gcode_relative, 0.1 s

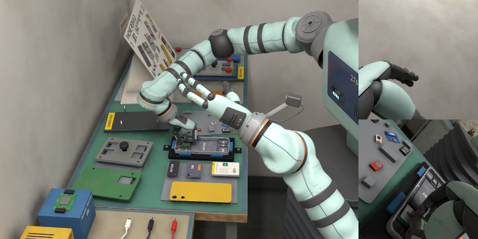R 431 -294 15, 1 0 -100, -95 33 -1, 0, tips 15 33 89, 16 42 89, 6 36 62. L 480 130 452, 16 -97 18, -89 -22 -39, 81, tips 13 10 103, 18 -89 104, 3 -89 105. Base. Camera 684 902 872, -16 -83 -53, -98 22 -4

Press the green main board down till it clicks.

T1 G91 G1 X0.4 Y-0.3 Z5.7
T2 G91 G1 X0.8 Y-0.6 Z-0.2
